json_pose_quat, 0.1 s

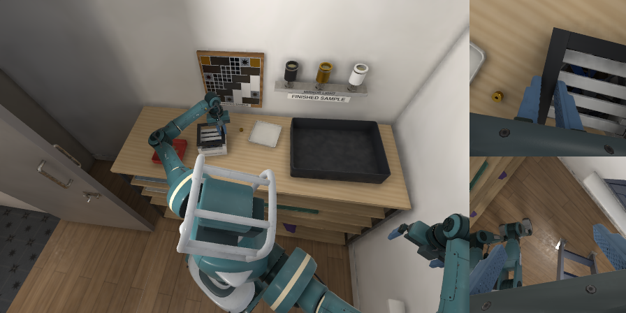R 362 -441 283, 0 0 -100, 0 -100 0, 110. L 421 434 117, -1 -15 -99, -71 69 -10, 18. Base. Camera -67 -175 1055, 37 41 -84, 66 -75 -7
{"right": {"position": [0.362, -0.441, 0.283], "rotation": [0.000, 1.000, -0.001, 0.000], "gripper": 0.110}, "left": {"position": [0.421, 0.434, 0.117], "rotation": [0.033, 0.385, -0.919, 0.070], "gripper": 0.018}, "base": [0.000, 0.000, 0.000]}

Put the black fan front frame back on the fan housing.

{"right": {"position": [0.361, -0.441, 0.283]}, "left": {"position": [0.421, 0.435, 0.113], "rotation": [0.036, 0.384, -0.920, 0.071], "gripper": 0.000}}
